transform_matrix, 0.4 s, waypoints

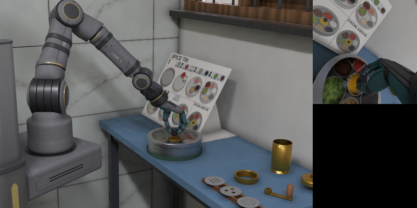R 462 -170 875, 2 -2 -100, 69 -73 3, 16, tips 13 25 104, 19 53 105, 5 54 105. Base. Camera -802 -1004 1384, 78 56 -27, 59 -81 1
matrix: 0.728 0.685 0.025 0.462 0.685 -0.728 -0.017 -0.170 0.007 0.029 -1.000 0.875; gripper: 0.016; thumb: 0.013 0.025 0.104; index: 0.019 0.053 0.105; middle: 0.005 0.054 0.105
base: 0.000 0.000 0.000

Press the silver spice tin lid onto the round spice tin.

matrix: 0.728 0.685 0.021 0.461 0.685 -0.728 -0.015 -0.168 0.006 0.025 -1.000 0.876; gripper: 0.003; thumb: 0.012 0.025 0.104; index: 0.020 0.053 0.105
